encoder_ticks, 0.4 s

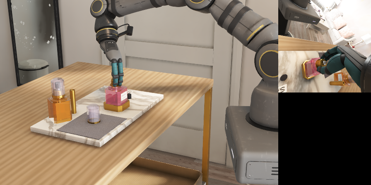R joints 37 51 19 58 14 97 -130, 487 -139 920, 0 0 -100, -31 95 0, 23, tips 12 21 105, 20 56 106, 6 57 106. Torso joints 503. Camera 304 1022 1298, 9 -94 -33, -100 -9 -2
2464,2628,2263,2704,2203,3156,567,23,12,21,105,20,56,106,6,57,106,503

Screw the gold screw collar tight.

2491,2588,2256,2785,2253,3067,636,6,14,38,99,19,47,102,5,48,102,503
